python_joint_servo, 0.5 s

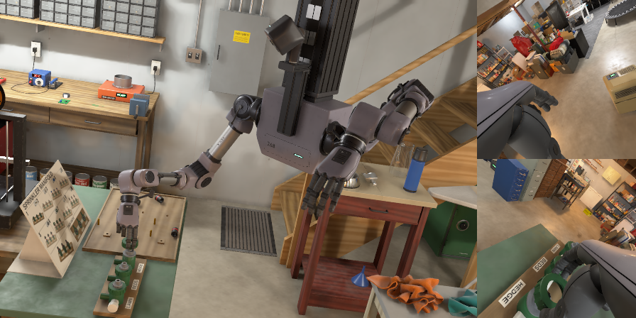R joints 12 21 94 49 -80 -47, 504 -312 128, 0 0 -100, 64 77 0, 50, tips 15 14 124, 23 79 125, 5 80 125, -12 43 55, -28 40 51. L joints -23 143 74 -26 44 166, 593 425 634, 0 0 -100, -100 0 0, 96, tips 15 12 123, 26 -105 124, 5 -106 125, -16 -106 122, -40 -102 103. Torso joints 792. Base. Camera 1662 929 1148, -76 -54 -36, -62 77 16
right.servo_j([0.203, 0.361, 1.645, 0.847, -1.404, -0.823])
right.gripper.move(0.050)
right.move_thumb(0.015, 0.014, 0.124)
right.move_index(0.023, 0.079, 0.125)
right.move_middle(0.005, 0.080, 0.125)
right.move_ring(-0.012, 0.043, 0.055)
right.move_little(-0.028, 0.040, 0.051)
left.servo_j([-0.398, 2.495, 1.284, -0.449, 0.772, 2.895])
left.gripper.move(0.096)
left.move_thumb(0.015, 0.012, 0.123)
left.move_index(0.026, -0.105, 0.124)
left.move_middle(0.005, -0.106, 0.125)
left.move_ring(-0.016, -0.106, 0.122)
left.move_little(-0.040, -0.102, 0.103)
torso.move(0.792)
base.move(0.000, 0.000, 0.000)

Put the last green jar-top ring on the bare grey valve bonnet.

right.servo_j([0.194, 0.355, 1.627, 0.841, -1.382, -0.838])
right.gripper.move(0.036)
right.move_thumb(0.017, 0.036, 0.121)
right.move_index(0.022, 0.068, 0.124)
right.move_middle(0.005, 0.067, 0.122)
right.move_little(-0.027, 0.039, 0.051)
left.servo_j([-0.398, 2.495, 1.284, -0.448, 0.772, 2.895])
